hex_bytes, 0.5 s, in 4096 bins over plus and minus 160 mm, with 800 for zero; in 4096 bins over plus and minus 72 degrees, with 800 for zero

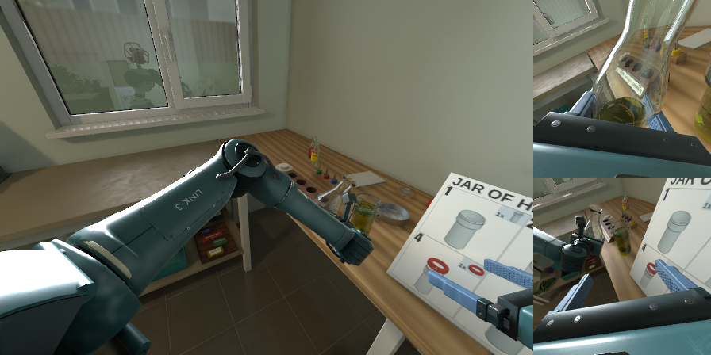R 343 316 218, -18 40 90, 98 0 20, 110. L 160 401 501, -13 27 95, 85 52 -2, 73. Base. Head 30 30. Camera 498, 0 50 87, 100 0 0

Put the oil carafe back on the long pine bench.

8008008008008008000008B47647C28A5800A0A6D3800800800800800
